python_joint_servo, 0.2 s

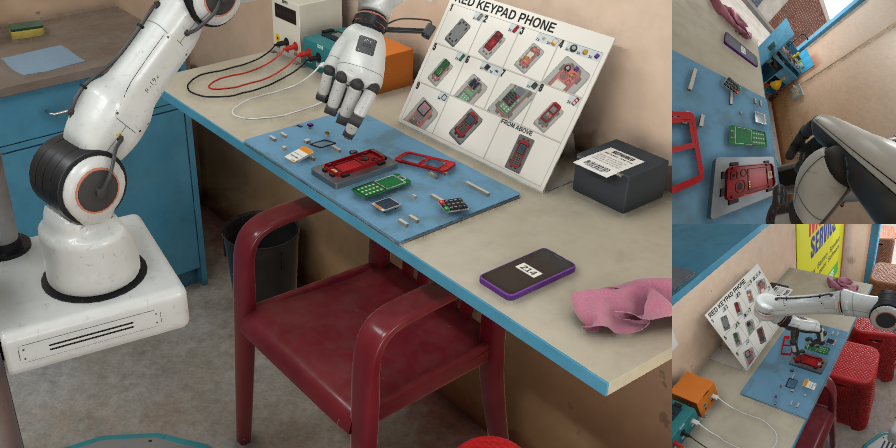R joints -17 41 64 -86 158 60, 573 91 89, -31 10 -95, -50 -87 7, 28, tips 23 32 155, 23 102 157, 9 61 105, -14 57 94, -30 56 85. Torso joints 449. Base. Camera -131 -1332 791, 37 79 -49, 90 -44 -2
arm.servo_j([-0.290, 0.712, 1.116, -1.503, 2.755, 1.054])
arm.gripper.move(0.028)
arm.move_thumb(0.023, 0.032, 0.155)
arm.move_index(0.023, 0.102, 0.157)
arm.move_middle(0.009, 0.061, 0.105)
arm.move_ring(-0.014, 0.057, 0.094)
arm.move_little(-0.030, 0.056, 0.085)
torso.move(0.449)
base.move(0.000, 0.000, 0.000)

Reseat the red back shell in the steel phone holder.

arm.servo_j([-0.305, 0.733, 1.093, -1.572, 2.770, 0.879])
arm.gripper.move(0.029)
arm.move_little(-0.030, 0.056, 0.084)
